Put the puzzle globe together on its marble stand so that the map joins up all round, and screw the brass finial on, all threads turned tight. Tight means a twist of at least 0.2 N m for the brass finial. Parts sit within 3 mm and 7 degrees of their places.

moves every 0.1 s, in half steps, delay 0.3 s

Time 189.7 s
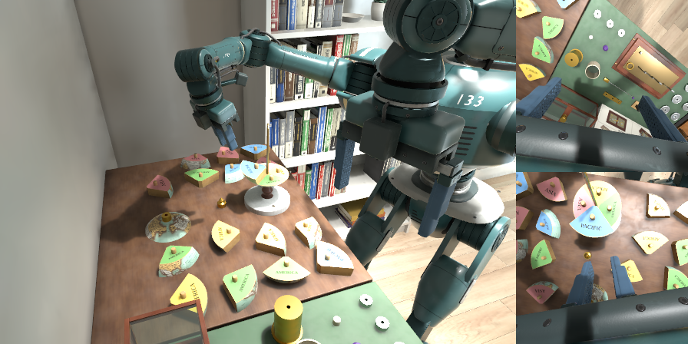C532 R483596436526594523565500424025e496552491 L537566335500600500563500423110e612524334

B497509431
B497510425
B497510421
B497510420
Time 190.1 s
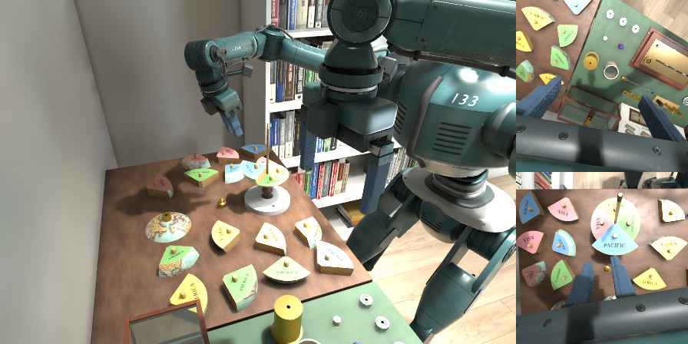C532 R487596455529594518553500415025e507552506 L524566348500600500550500413110e599524334

B497510419
B497510422
B497510426
B497509433
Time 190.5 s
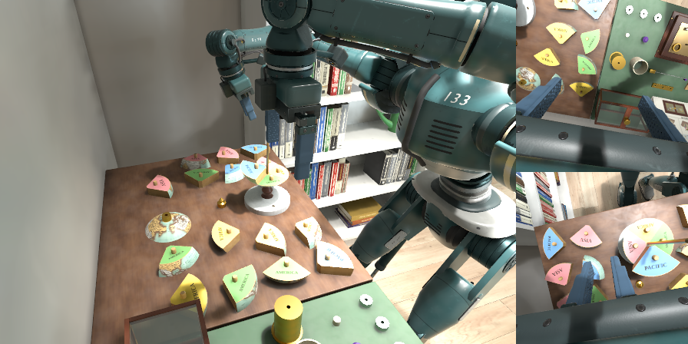C532 R497596482533594511532500405025e528552527 L509566369500600500529500404110e579524339

B498507441
B498506451
B499505462
B499503474
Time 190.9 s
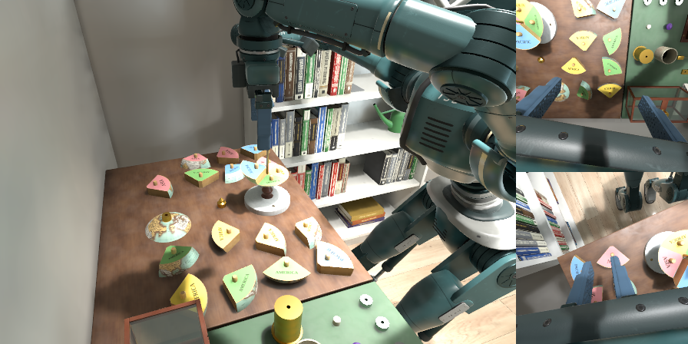C532 R512596503534594504511500401025e552552541 L500566390500600500509500400110e561524347

B499501486
hold
hold
hold
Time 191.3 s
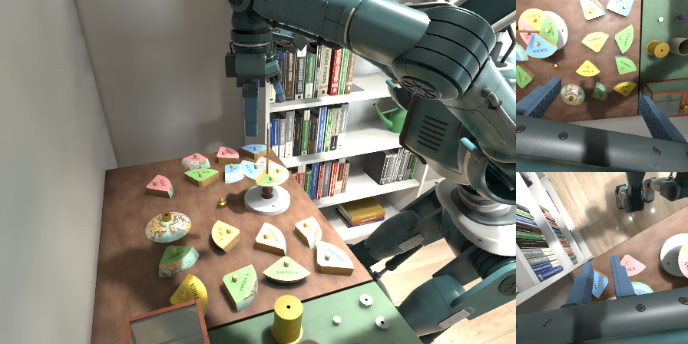C532 R520596512534594500501500400025e566552547 L497566401500600500498500400110e552524352

hold
hold
R493522489 L506526494500490498460
R486546479 L515556487500478496460
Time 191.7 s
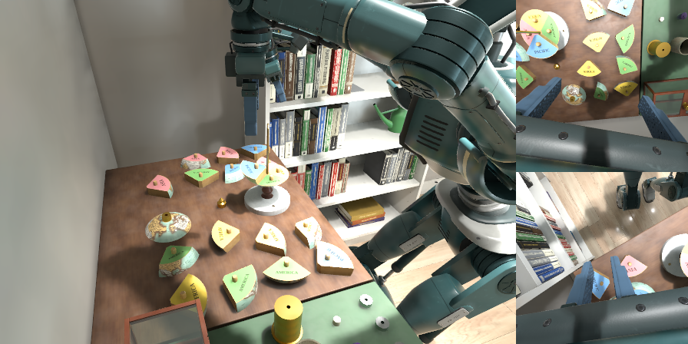C532 R520596513535594500501500400025e567552547 L497566401500600500498500400110e552524353

R479574466 L524588480500462494460
R473594458 L528604474500450494460e506520452
R468610451 L532616472503438492460e506522452
R468610449 L534618473505428490460e506526454
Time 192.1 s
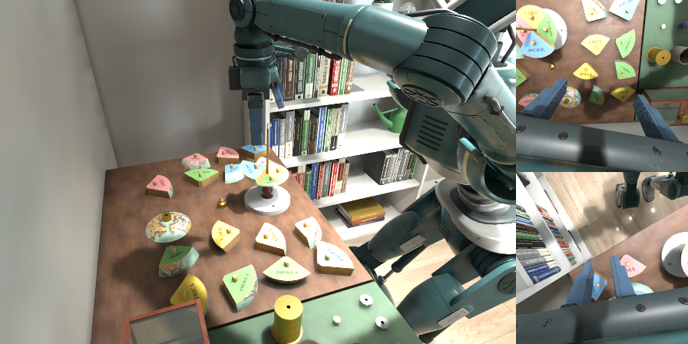C532 R519602510535594500501500400025e566554546 L499573400501600500509500400090e552526350

R472600454500498502500 L534620473505422490460
R477586462 L534620473507422491467e502548448
R484568475 L534620475509426493500e501568438
R491548487 L532618472508430495500e503574440
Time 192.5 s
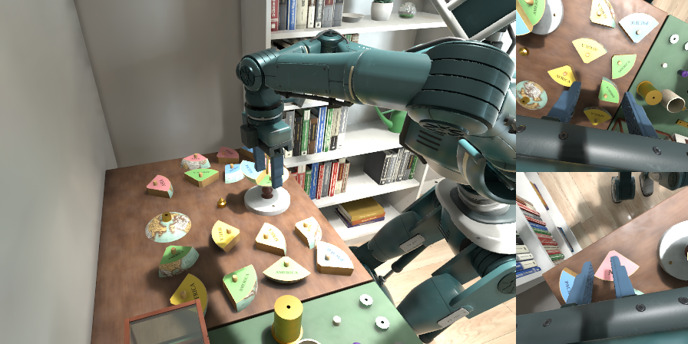C532 R512624500535594501501500400025e557561540 L506598394506600504553500415054e553530340

R496526494 L530608476506442494500e504572450
L526596480504454496500e505560462
L517576485504468498500e506550470
L511554491502480500500e504542480
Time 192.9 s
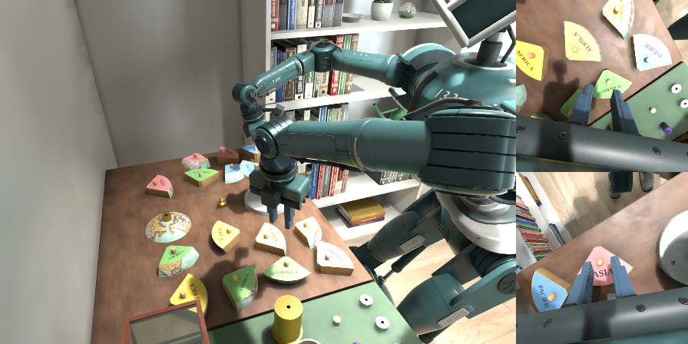C532 R509637495535594501502500400025e552568534 L512623389507599513588500452026e554543328

L504530496
L502510500500498500500
hold
hold
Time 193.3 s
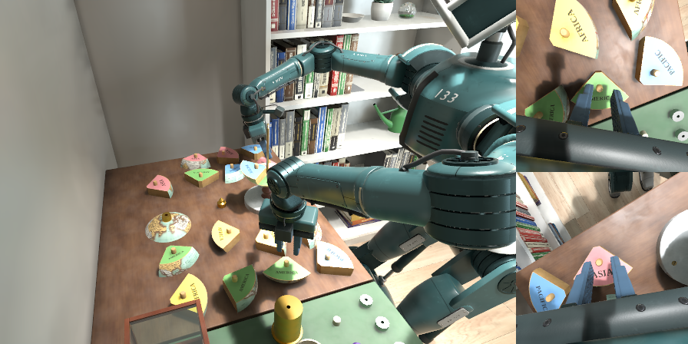C532 R509637495534594501502500400025e552568534 L516637386505598517596500472026e555554322

L498510500
L496522500
L496528498
L496526498
L498522500
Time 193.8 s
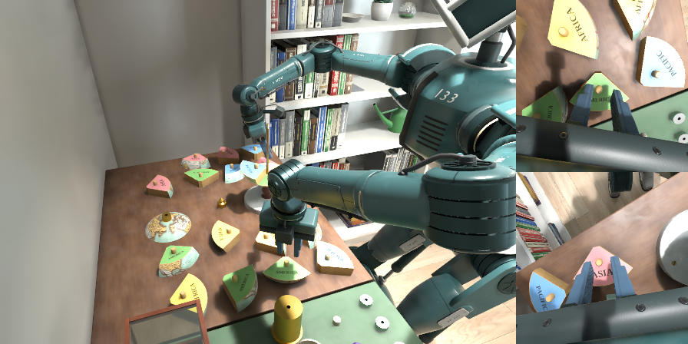C532 R509637495534594501502500400025e552568534 L516638386505598517596500472026e554555322

L500520502
L500514500500498500500
L500508500
hold
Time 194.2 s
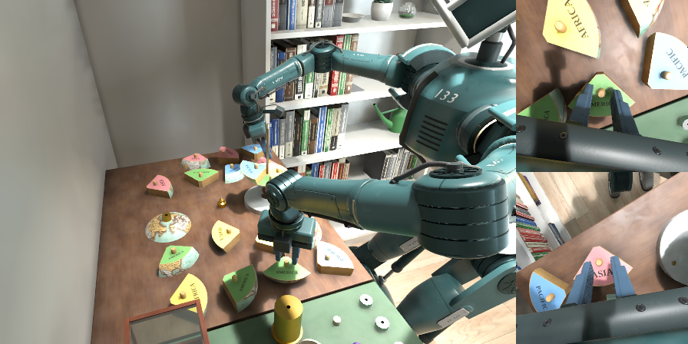C532 R509637495534594501502500400025e552568534 L515644386505598517596500472026e553558323

hold
L500500500500500500474
hold
hold
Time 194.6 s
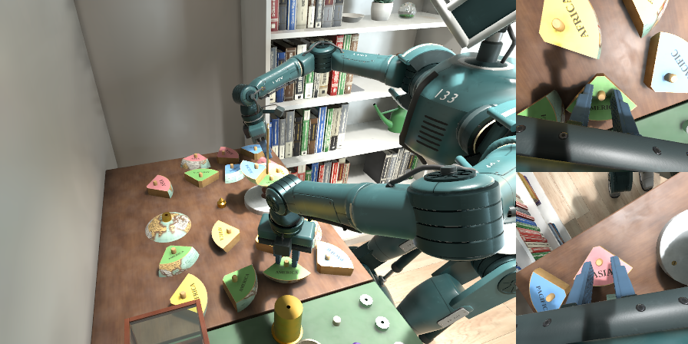C532 R509637495534594501502500400025e552568534 L515646386505598517596500472026e553559323

hold
hold
hold
hold
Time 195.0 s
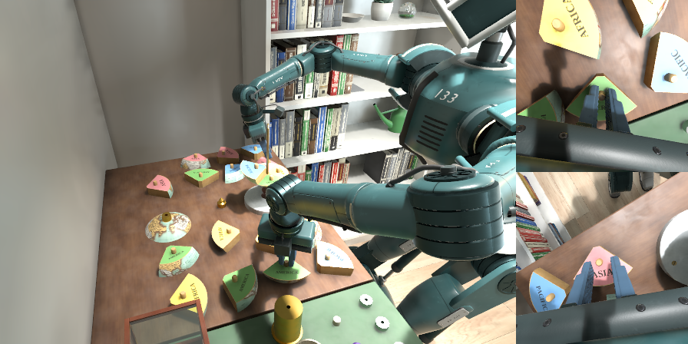C532 R509637495534594501502500400025e552568534 L515646386505598517596500472011e553559323

hold
L500478500
L500452506
L498430530500496500500
L495424558500490500500
L495426586500484500500e472454554
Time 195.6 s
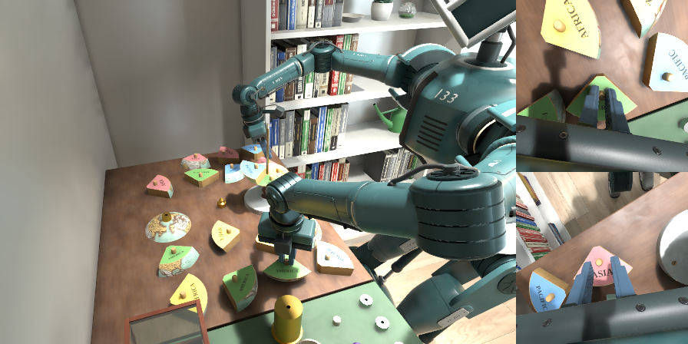C532 R509637495534594501502500400025e552568534 L515643386505598517596500472011e553559323

L494432604500478500500e464452571
L493440612500474500500e464456581
L493446614500474500500e467464586
L493452614500476500500e471468592
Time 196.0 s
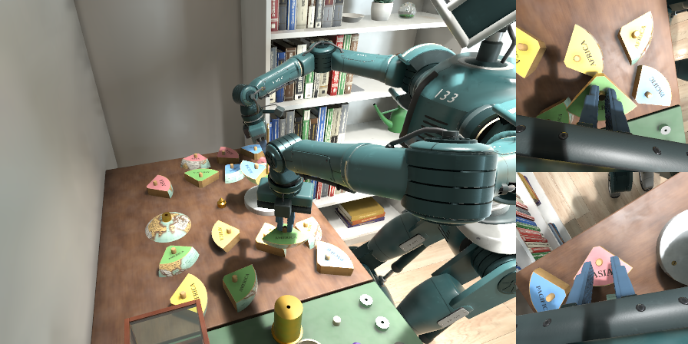C532 R509637495534594501502500400025e552568534 L514628399504598517598500481011e551551328

L491456612500478500500e477474594
L490470602502482500500e481484587
L487484587502488500500
L487498565502494500500
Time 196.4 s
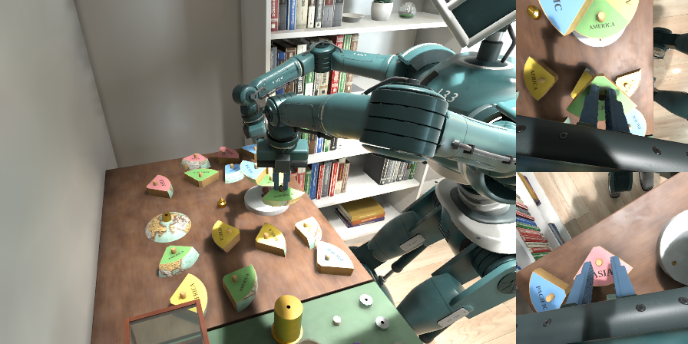C532 R509637495534594501502500400025e552568534 L512617423501599517600500499011e543543346

L488506545
L492508523500498502500
hold
hold
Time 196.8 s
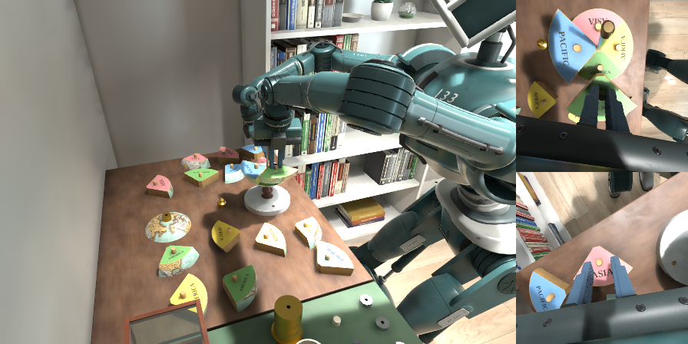C532 R509637495534594501502500400025e552568534 L510614440499598517600499507011e540541363

hold
hold
R504510504 L497502512
R507520509 L492506523500502500500
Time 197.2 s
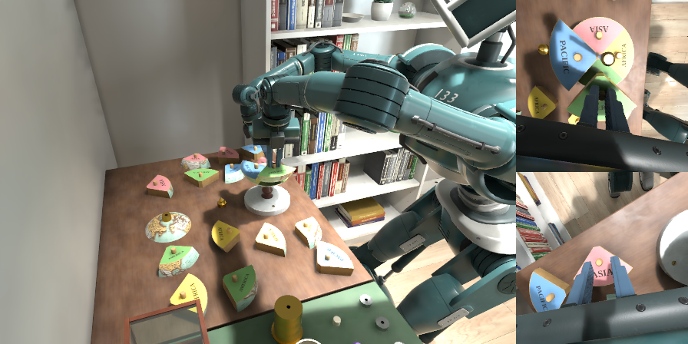C532 R509637495534594501502500400025e552568534 L509615442498598517600500507011e539542366

R507526511 L492508525
R506524506500502500500 L495508518
R504520502 L499510510
R502518502 L500512504
R500512502 L500514500
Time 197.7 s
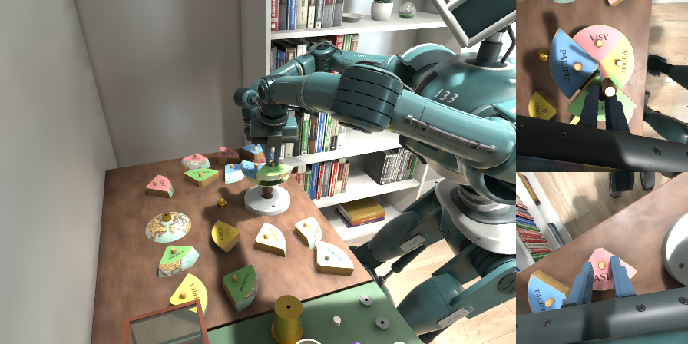C532 R510641497534594501502500400025e552570535 L508616445499599517600500507011e538544370

R500508500500500500474 L500516498
L500518500
L500518500
L500512500
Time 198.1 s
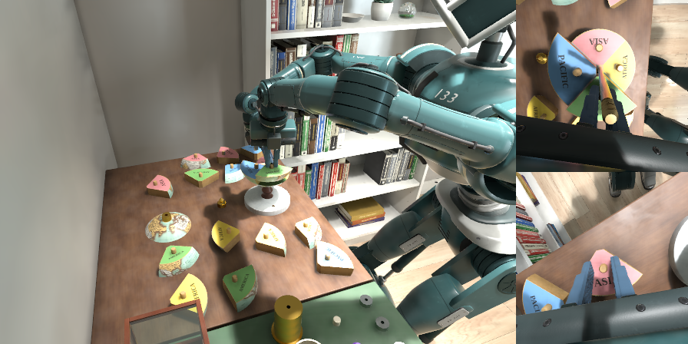C532 R511644497534594500501500400025e552572535 L508618447499599517600500507011e538545371

hold
hold
hold
hold
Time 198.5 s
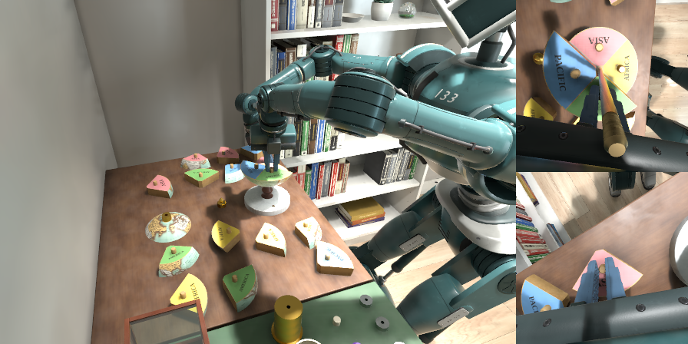C532 R511645497534594500501500400011e552572535 L508621447499598517600500507011e537547371

L500504498500500500515
hold
hold
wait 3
R500488500 L500490500
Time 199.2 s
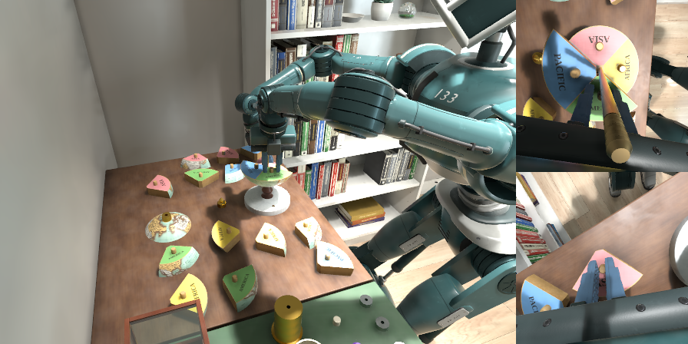C532 R511645497534594500501500400011e552572535 L508622446499598517600500507026e537547371

R500466500500502500500e504480502 L500472498
R496438494500512500500e508466507 L501460488500506500500
R495416488500528500500e508462507 L500460470500516500500
R488412475498548500500e506466504 L490474449500532500500
R483422463498566500500e506470502 L472494428500554500500
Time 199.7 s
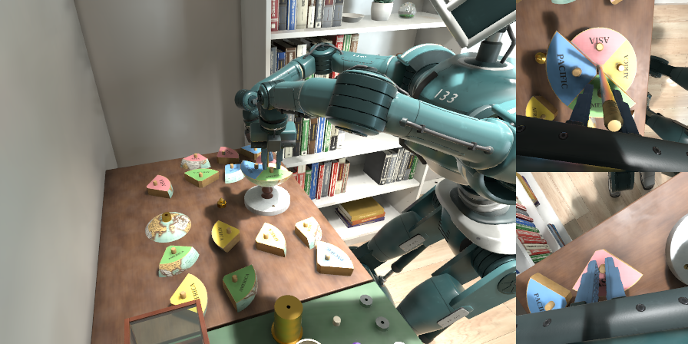C532 R511640497534594500499500400011e553570535 L508618446499598517600500506026e537546371

R478436450500578500500 L454512424500572500500
R474448444500584500500 L445524431500586500500
R475456438498584500500 L444530441500592500500
R475462434498582500500 L444534447500594500500e487544517
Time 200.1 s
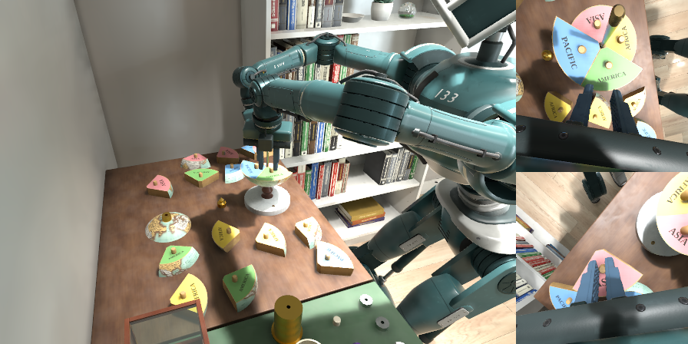C532 R508623491531594487462500407011e554563536 L504614434504598517597500477026e538546362

R478468428498572500500 L444538449500594500500e488540529
R484478425500558500500 L444542451500594502500
R493492431500540500500 L449550456500586502500
R502504444500522500500 L455560462500578502500
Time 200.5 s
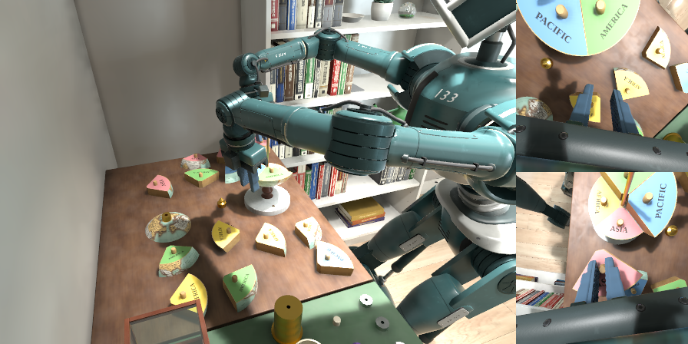C532 R503615478519594471417500445011e554559536 L493620422514598511563500423026e536556360

R507508466e495494490 L470562476500560502500
R505506484500502500500 L485558489500542502500
L494540496500526500500
L498518500
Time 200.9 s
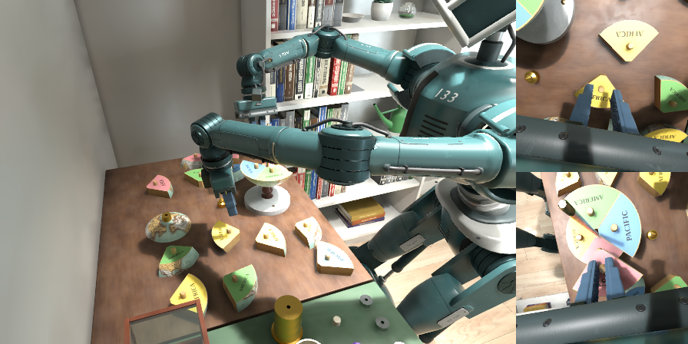C532 R502613465512594468406500466011e552557532 L483632413518598502510500401026e533566368

hold
hold
hold
R507504492500502500500 L500510500
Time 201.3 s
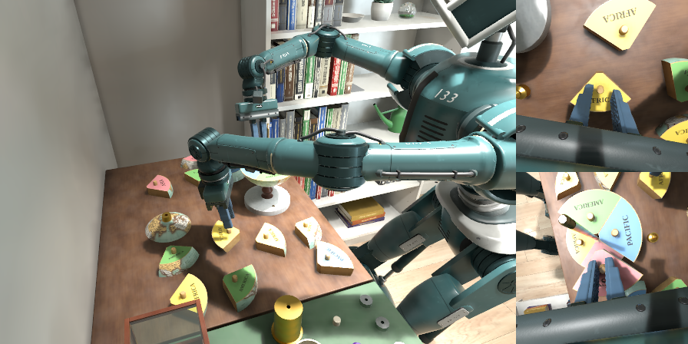C532 R503614464511594468406500467011e551556531 L481638412518598499494500400026e533571372

R511508483 L500520500
R511510483500502500500 L500526500
R509510489 L500524500
R504512494 L500520500
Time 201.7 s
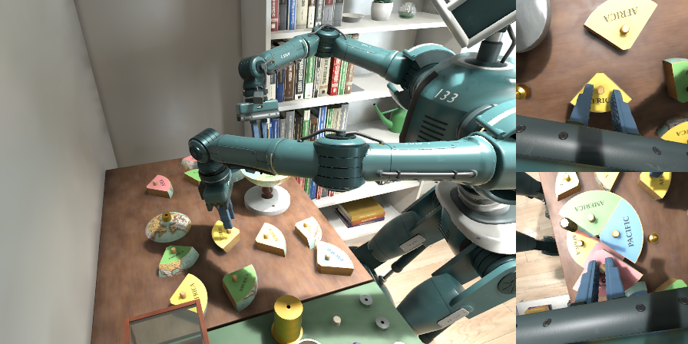C532 R503614463511594468405500468011e551556531 L481640412518598499494500400026e533572372

R502512498 L498516500
R500514500 L498512500
R500516500 L500508500500500502474
R500518500
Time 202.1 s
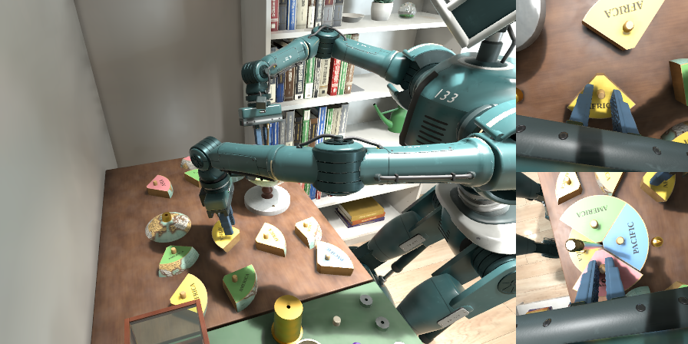C532 R505617460511594468405500468011e551556531 L481644412518598499494500400026e533574373

R500518500 L500500500500500500500
R500512500 L500500500
hold
hold
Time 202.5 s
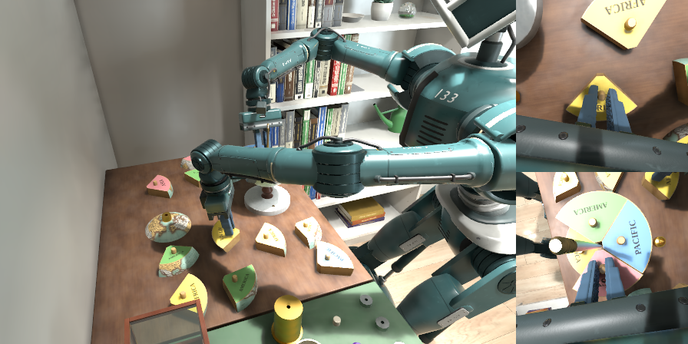C532 R505620460511594468405500468011e551558531 L481646412517599499494500400011e533575373

hold
hold
R500506500500500500515
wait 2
R500498500
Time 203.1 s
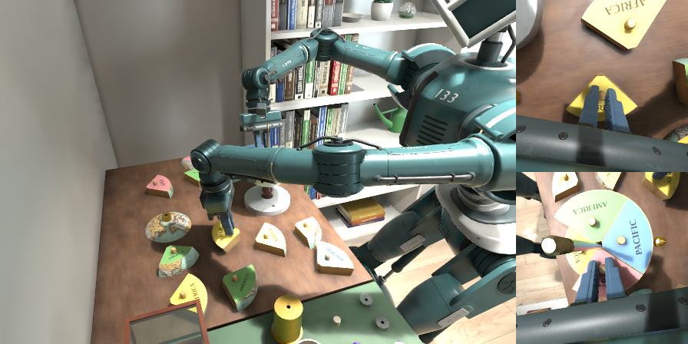C532 R505621460511594468405500468011e551558531 L481646412517598499494500400011e533575373

R500488502 L500486500500498500500
R498470504 L500460500500494500500
R491456509500506500500 L506428502500482500500
R483450517498514500500 L516406505500462500500
